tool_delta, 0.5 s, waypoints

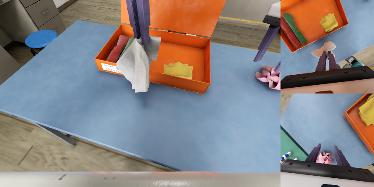R 434 302 340, 17 98 -12, -40 18 90, 56. L 5 201 322, 13 99 -4, 81 -13 -57, 11. Base. Head 0 55. Camera 461, 0 82 57, 100 0 0

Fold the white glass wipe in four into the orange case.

R546493481479525527504 L500512494499500510494 B500500500
